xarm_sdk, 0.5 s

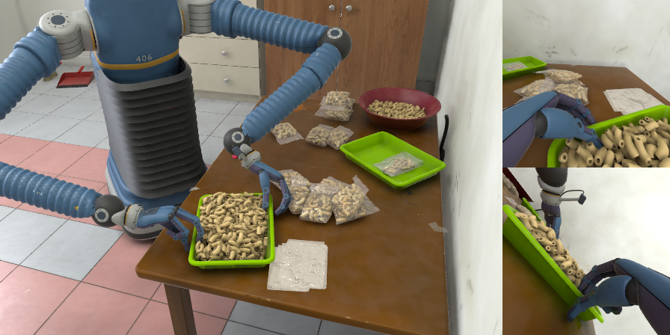R 833 -94 433, 44 50 -74, 34 68 65, 34, tips 15 17 144, 23 66 142, 6 66 142, -8 31 70. L 810 154 429, 62 -35 -71, -44 -90 5, 29, tips 14 -18 144, 23 -63 142, 6 -63 142, -10 -64 137. Camera 1728 -307 1225, -77 35 -53, 43 90 -5
right.set_servo_cartesian([833.0, -94.3, 432.9, 138.7, 7.7, 146.9])
right.set_gripper_position(250)
right.move_thumb(14.8, 16.7, 144.5)
right.move_index(23.5, 65.5, 142.0)
right.move_middle(6.5, 66.3, 141.8)
right.move_ring(-8.4, 31.1, 70.2)
left.set_servo_cartesian([810.4, 153.9, 429.3, 175.6, -44.8, -23.1])
left.set_gripper_position(214)
left.move_thumb(14.4, -18.4, 144.4)
left.move_index(23.2, -62.8, 142.4)
left.move_middle(6.1, -62.5, 142.2)
left.move_ring(-10.3, -64.4, 137.1)

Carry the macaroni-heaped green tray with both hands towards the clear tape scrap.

right.set_servo_cartesian([833.8, -94.4, 451.0, 138.7, 7.7, 146.9])
right.set_gripper_position(255)
right.move_thumb(14.9, 16.6, 144.5)
right.move_index(23.5, 65.4, 142.0)
right.move_middle(6.4, 66.0, 142.3)
right.move_ring(-8.4, 31.1, 70.3)
left.set_servo_cartesian([812.4, 158.4, 448.9, 175.7, -44.8, -23.2])
left.set_gripper_position(203)
left.move_thumb(14.5, -20.5, 144.4)
left.move_index(23.2, -62.7, 142.4)
left.move_middle(6.1, -62.6, 142.2)
left.move_ring(-10.8, -62.8, 137.1)
